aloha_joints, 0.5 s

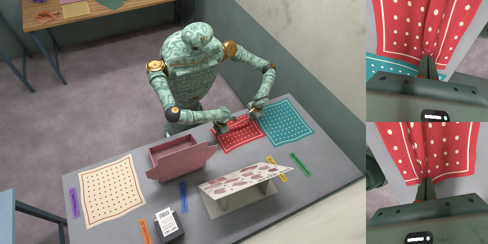R joints 96 7 -101 88 -123 93 -41, 467 24 843, 0 0 -100, 100 9 0, 2. L joints 62 57 -60 114 108 -115 2, 451 282 841, 1 -1 -100, -100 -6 -1, 2. Torso joints 266. Base. Camera 1018 -470 2039, -50 22 -84, 39 92 1
[1.085, 0.990, -1.049, 1.983, 1.893, -2.015, 0.040, 0.02, 1.669, 0.124, -1.761, 1.537, -2.142, 1.629, -0.722, 0.02, 0.266, 0.000, 0.000, 0.000]

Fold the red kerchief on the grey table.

[1.236, 1.010, -1.076, 2.009, 2.084, -2.130, 0.153, 0.00, 1.753, 0.135, -1.707, 1.559, -2.099, 1.723, -0.761, 0.00, 0.265, 0.000, 0.000, 0.000]
